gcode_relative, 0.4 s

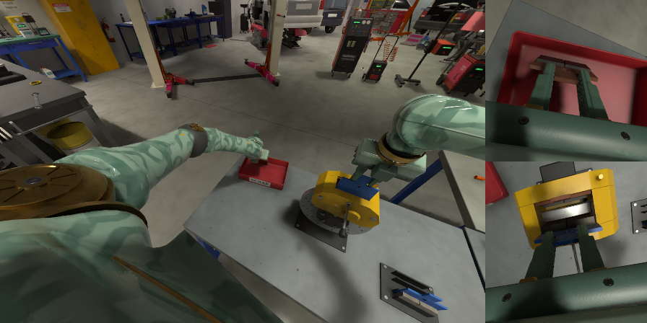R 522 -36 354, 26 3 -97, 13 -99 0, 28. L 659 368 94, 59 18 -79, 31 -95 1, 28. Base. Camera 107 50 697, 56 43 -71, 61 -79 0

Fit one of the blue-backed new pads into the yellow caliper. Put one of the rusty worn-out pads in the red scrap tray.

T1 G91 G1 X-0.4 Y0.1 Z-32.9 A0.0 B0.0 C0.0 S0.3
T2 G91 G1 X-32.6 Y-10.9 Z-33.7 A0.0 B0.0 C0.0 S24.6
